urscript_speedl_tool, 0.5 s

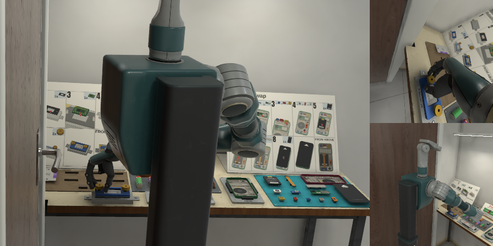R -194 727 1652, -1 100 1, -88 -2 48, 28, tips 16 26 124, 24 69 126, 6 68 124, -10 43 56, -22 42 51. Base. Camera 768, 3 29 96, 100 -9 0

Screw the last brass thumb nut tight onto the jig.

speedl(in_tool([-0.002, 0.001, 0.000, 0.00, 0.03, -1.43]), a=5)
rq_move(182)
set_thumb([0.000, 0.000, 0.000])
set_index([0.000, 0.000, 0.000])
set_middle([0.000, -0.004, -0.001])
set_ring([0.000, 0.000, 0.000])
set_little([0.000, 0.000, 0.000])
set_base([0.000, 0.000, 0.002])
